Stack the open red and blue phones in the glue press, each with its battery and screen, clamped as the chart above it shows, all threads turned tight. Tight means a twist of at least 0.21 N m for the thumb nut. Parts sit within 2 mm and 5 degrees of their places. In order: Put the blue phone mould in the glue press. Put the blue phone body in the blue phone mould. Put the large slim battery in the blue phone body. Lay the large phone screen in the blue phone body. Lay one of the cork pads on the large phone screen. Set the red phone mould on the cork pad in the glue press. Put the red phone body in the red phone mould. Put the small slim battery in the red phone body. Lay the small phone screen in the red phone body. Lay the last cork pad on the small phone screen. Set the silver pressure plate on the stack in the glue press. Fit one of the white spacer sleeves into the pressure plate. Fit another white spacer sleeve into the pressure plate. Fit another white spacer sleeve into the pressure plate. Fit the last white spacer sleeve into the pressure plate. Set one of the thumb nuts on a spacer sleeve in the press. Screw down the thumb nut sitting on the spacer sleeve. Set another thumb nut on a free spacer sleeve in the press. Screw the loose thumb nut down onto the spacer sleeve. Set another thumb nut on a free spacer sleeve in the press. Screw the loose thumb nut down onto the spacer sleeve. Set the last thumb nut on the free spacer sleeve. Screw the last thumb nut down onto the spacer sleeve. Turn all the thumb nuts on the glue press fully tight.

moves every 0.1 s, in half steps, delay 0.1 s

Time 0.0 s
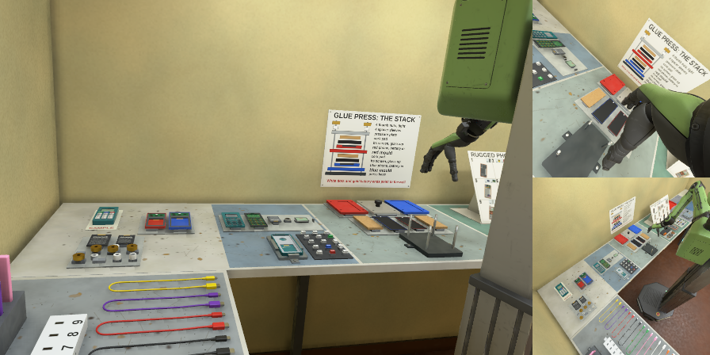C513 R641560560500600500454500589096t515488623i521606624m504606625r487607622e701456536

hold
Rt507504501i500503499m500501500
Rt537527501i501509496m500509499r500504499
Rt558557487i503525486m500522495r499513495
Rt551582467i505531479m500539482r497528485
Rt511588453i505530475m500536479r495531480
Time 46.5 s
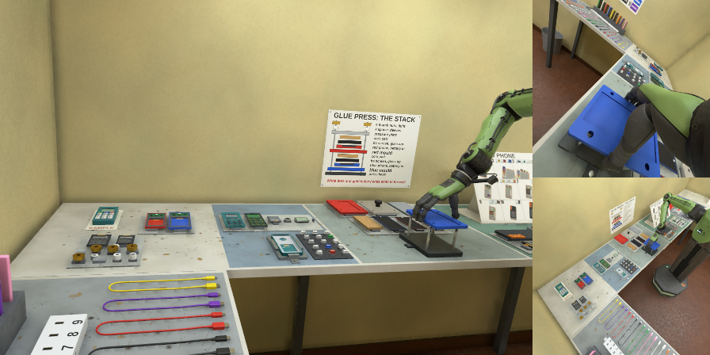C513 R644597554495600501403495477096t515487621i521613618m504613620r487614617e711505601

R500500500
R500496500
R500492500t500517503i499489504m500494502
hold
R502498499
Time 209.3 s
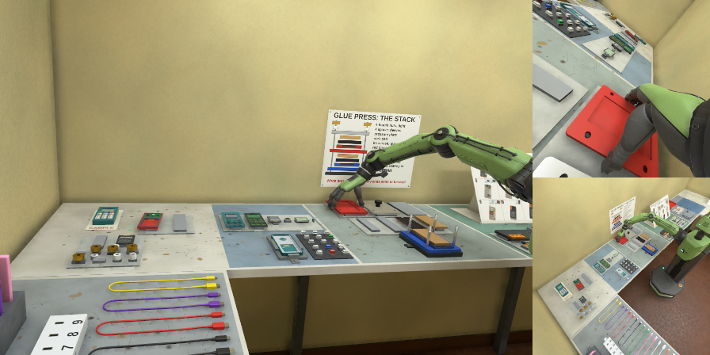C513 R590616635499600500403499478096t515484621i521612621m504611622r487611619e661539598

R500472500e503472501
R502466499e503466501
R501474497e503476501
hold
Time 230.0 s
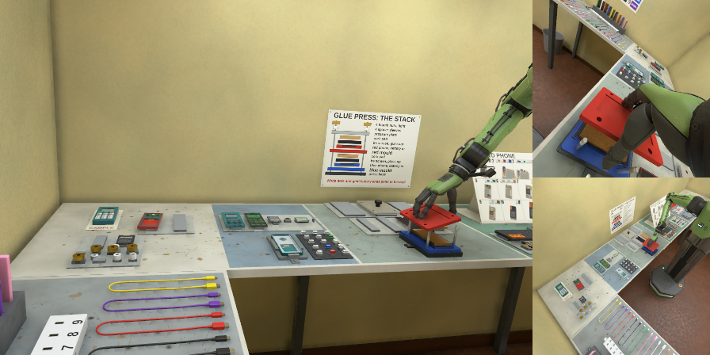C513 R642593553498600499403498478096t515488623i521605624m504608625r488608622e715502595

R504504505i500503498
R503504503500500500500t500496498i500505497m500495500r500503498
R502504504i500503498m500496500
R503504503500500500500t500497498i500507496m500498499r500503498
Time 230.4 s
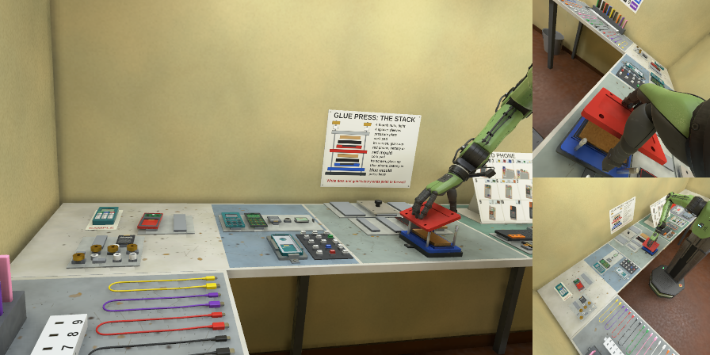C513 R642593553497600499403497478096t515485622i521606624m504606624r488610620e716503594

R502506504500500500500t500498499i500507496m500500499
R499506503500500500500t500497498i500506496m500502498r500502499
R499506503500500500500i500505497m500504499r500502499
R498504501499500503500i500504497m500504499
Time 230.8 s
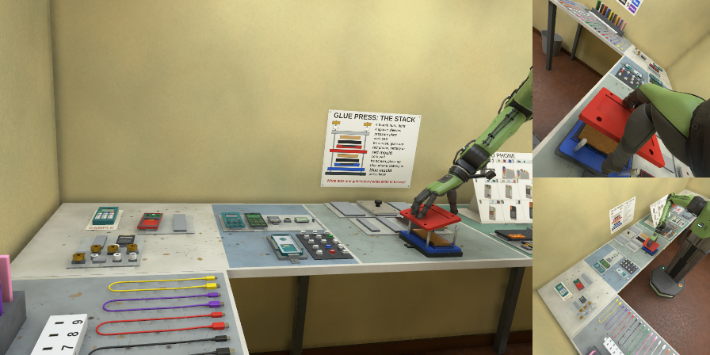C513 R641594553495600499403495478096t515482620i521609623m504608622r488613618e717505594

Ri500505496m500504499
Ri501506496
Ri501505495m499502499
Ri500501499m499501500
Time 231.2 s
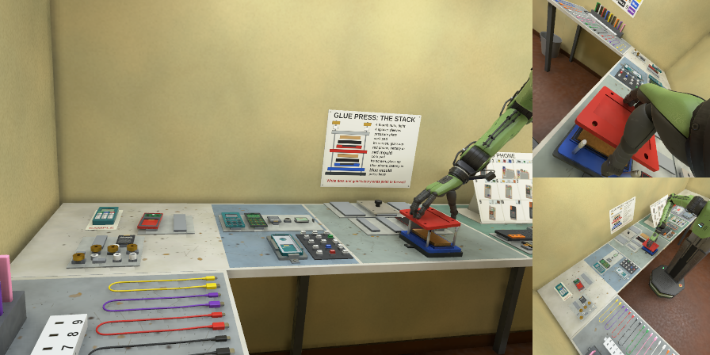C513 R641594553494600498403493478096t515481619i521614620m504613621r488614618e718506593

Ri500499501m499501501
Ri500498502
hold
hold
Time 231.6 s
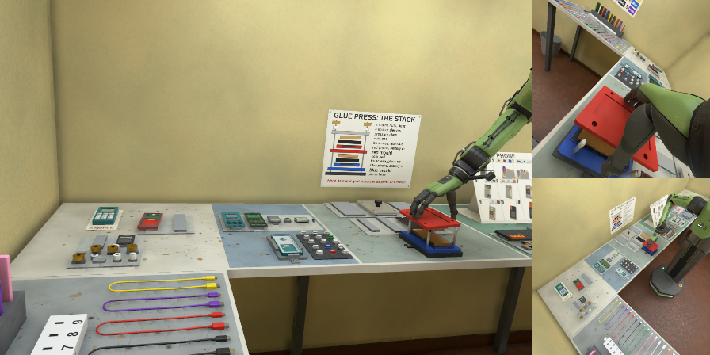C513 R641594553494600498403494478096t515481619i521613620m504615621r488614618e718505593

R498502501500502500500
R496504500499502503500m500499501
R496506500500500504500m500498501
R495506498498500505500
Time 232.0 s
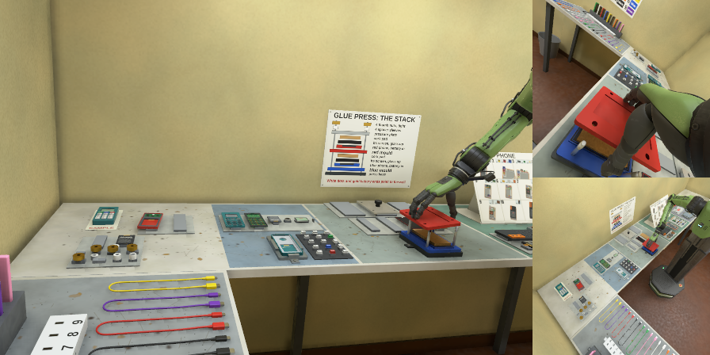C513 R640595553492600498403492478096t515481619i521613620m504614622r488614618e720508591

R493504499498500505500
R495504498m501499500
R497502499501500502500
hold
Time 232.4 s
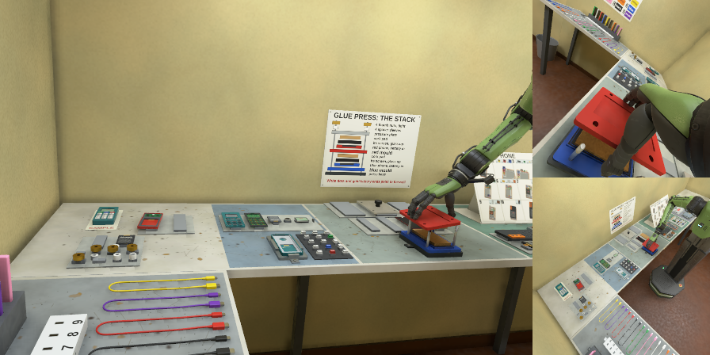C513 R639596553489599497403488478096t515481619i521613620m504613622r488614618e721510589

hold
hold
hold
R498502501498500501500
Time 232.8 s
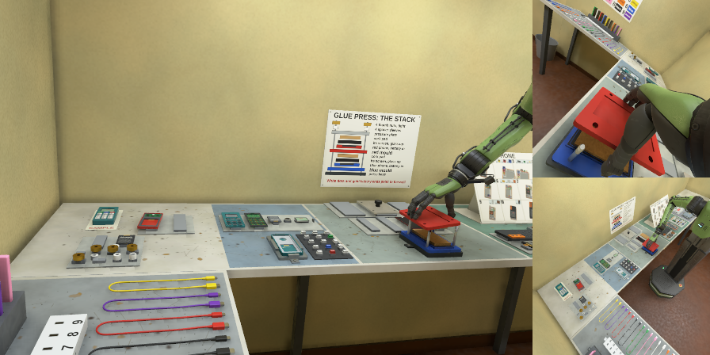C513 R639596553488599498403488478096t515481619i521613620m504613622r488614618e722510589

R497502499
R497502499499500503500
R496502500
R496504500499500503500
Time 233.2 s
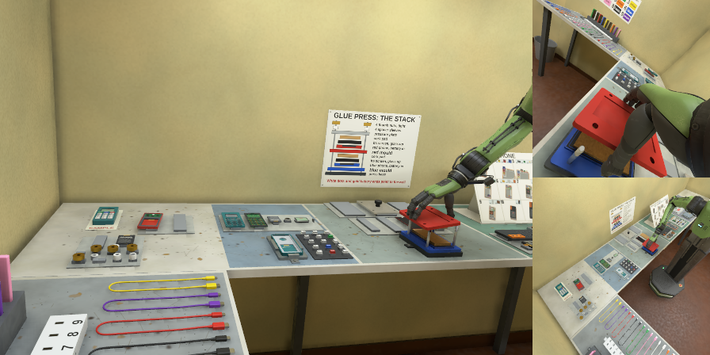C513 R638596553486599497403486479096t515481619i521613620m505613622r488614618e723512588

R497504499499498503500m499500500
hold
R500500500500500500500
hold
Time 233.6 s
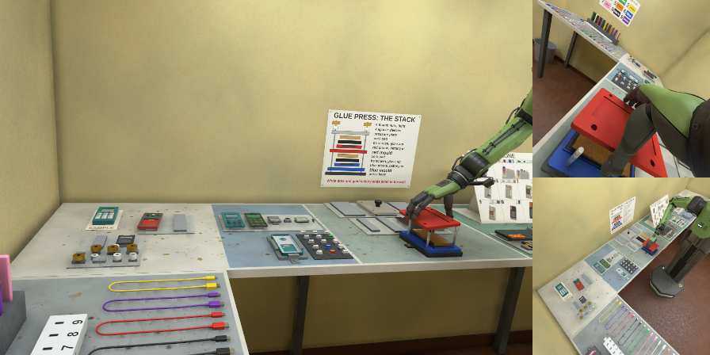C513 R637597552485599496404484478096t515481619i521613620m504614621r488614618e723513587

hold
Ri500499500
hold
R500500500
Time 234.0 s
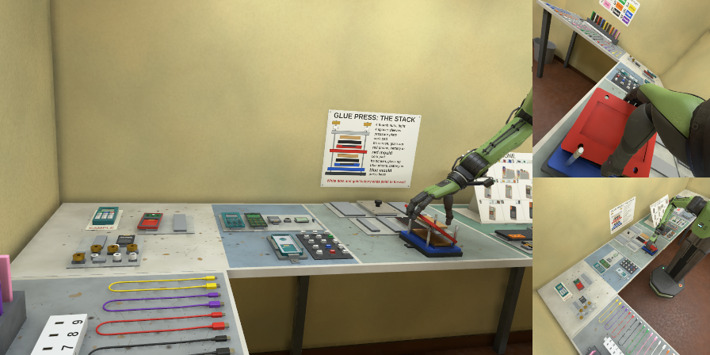C513 R638597552485599496404484478096t515481619i521612620m504613621r488614618e723512587

hold
hold
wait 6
R500492500e498492501
R500476500e498476501
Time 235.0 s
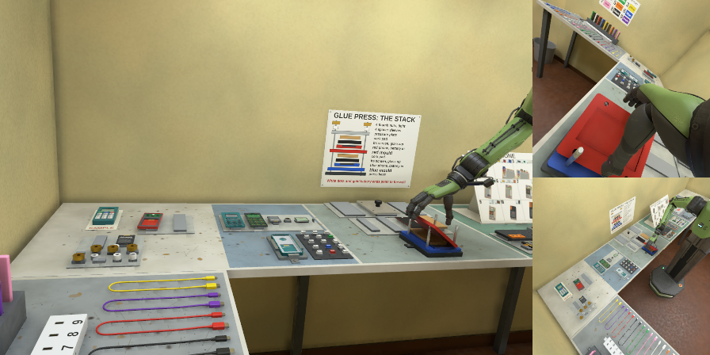C513 R637596552485599496404484478096t515481619i521612620m504613621r488614618e723512587

R500458500e497458503
R502448499e494448507
R502446499e494446507
R503454501e500454500
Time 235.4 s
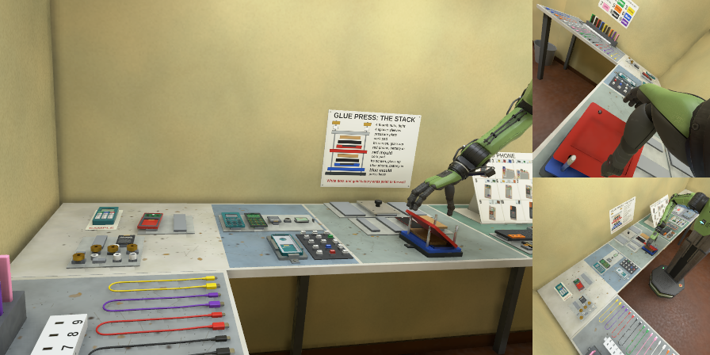C513 R637586552486599496404485478096t515481619i521612620m504613621r488614618e722502588

R503466501e508468492
R500482500e506484493
R500496500
hold
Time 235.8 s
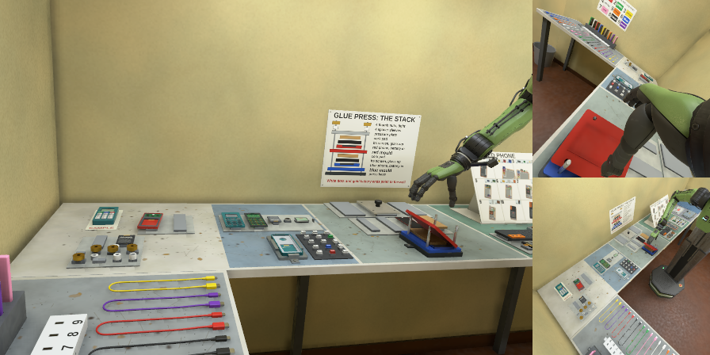C513 R638582552485599496404484478096t515481619i521612620m504613621r488614618e723497587

hold
hold
hold
Rt500501501i500499501r500499500
Rt500502502i501497502m501498501r500482503
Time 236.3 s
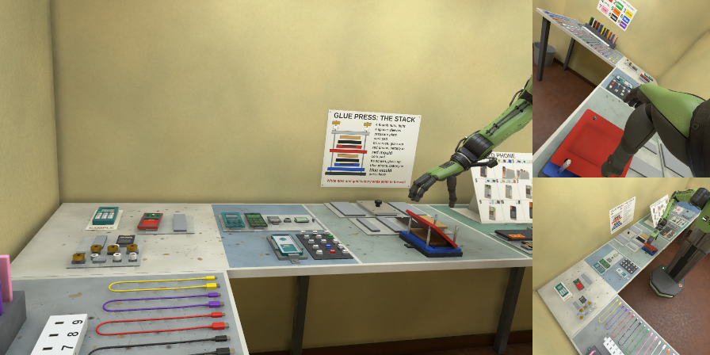C513 R638582553485599496404484478096t515481619i521612620m504613621r488614618e723498587

Rt500505503i502495503m502496502r500449494
Rt500506503i502494503m502494503r502431465
Rm502495503r503447448
Rr502477456
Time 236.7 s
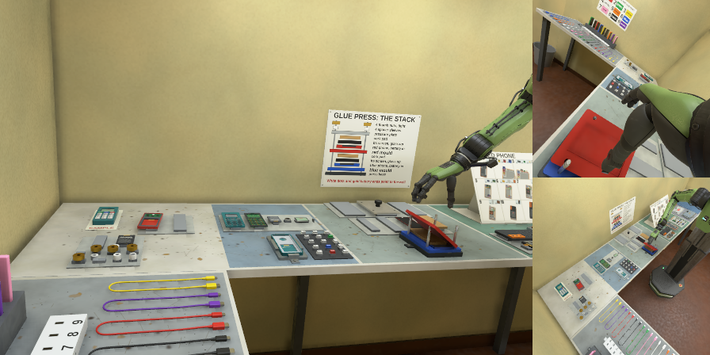C513 R638582553485599496404484478096t515486622i523606623m506608624r489543588e723498587

hold
Rr500500494
hold
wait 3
R488498512512502497500t500510502i500490502m500495500
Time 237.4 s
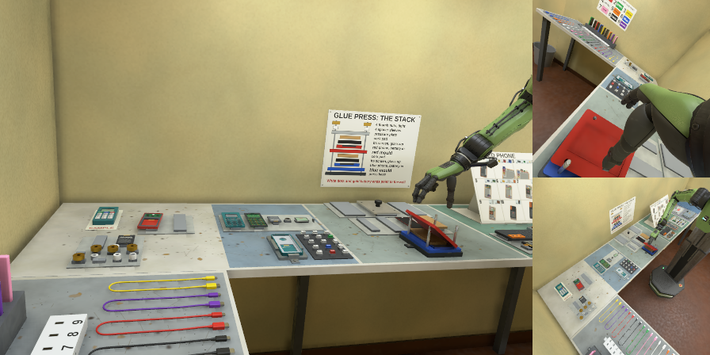C513 R638582553485599496404484478096t515487623i523606624m506606625r490540567e723498587

R479496527523506497500t500517502i500483502m500488500
R472494536531508495500t500516501m500488500
R471496539534510493500t500511500i500489500m500488500
R475496537533512492500t500508500i500497500m500488500
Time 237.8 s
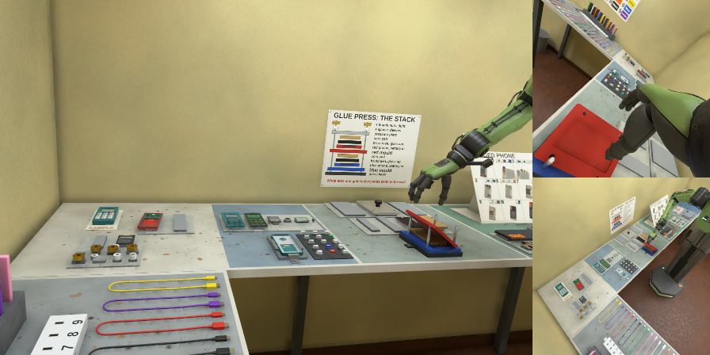C513 R633581559488598514402491480074t515504625i523590626m506595625r490540567e721502585

R478496534532514488500i500496500m500490500
R482496528533514485500i500496500m500495500
R485496520530514480500t500503500i500499500m500500499r500500499
R490496511526512475500t501511499i500496500m500497499r500501498
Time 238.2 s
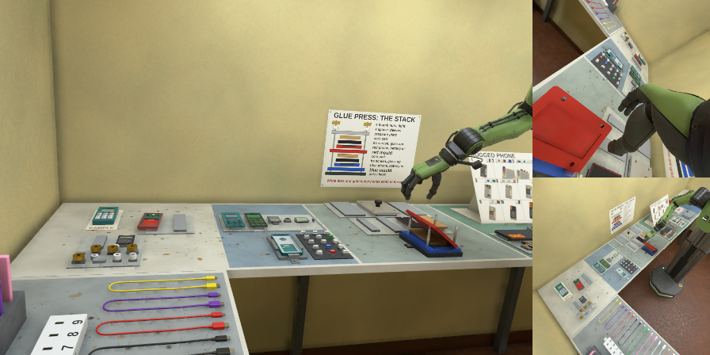C513 R630580567500593537401504490060t515510625i523584626m506584625r490540567e719514577

R493494503523510472500t500502500i500499500m500498500r500500499
R496494495518506468500t501509499i500493499m500493500r500501498
R498494486512502464500t500494500i500501500m500501501r500500501
R500496476507498462500
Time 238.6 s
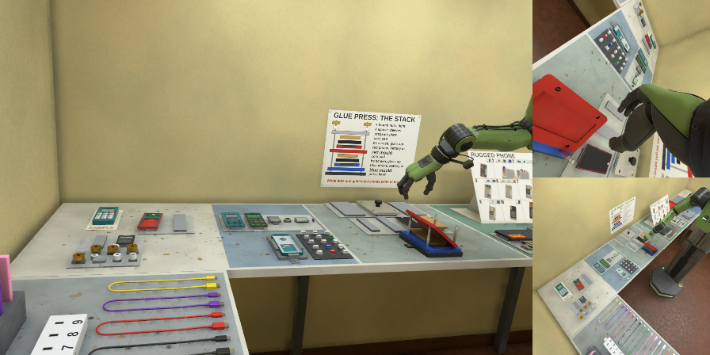C513 R629579568522584550404526498049t515517624i523580625m506580625r490541565e711529564

R501496469503496462500
R501496462497492464500m500501500
R501496458493490466500
R502496460491490471500
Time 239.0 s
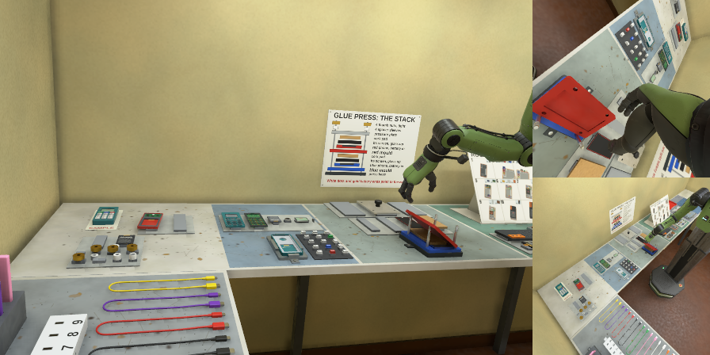C513 R630578560541576551414551493058t515510624i523583626m506583626r490540566e699538552

R499496463492492477500
R500498471492494482500
R501498478494494487500
R500498489497496493500
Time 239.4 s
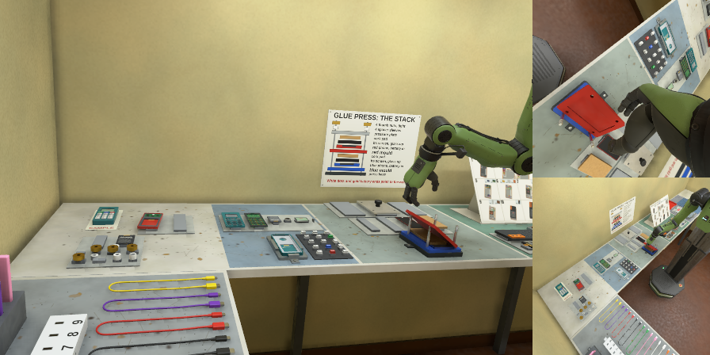C513 R631577553550571550424564485058t515510624i523584626m506583625r490540566e693541545

R500500496
hold
hold
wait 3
R500504500e501508502
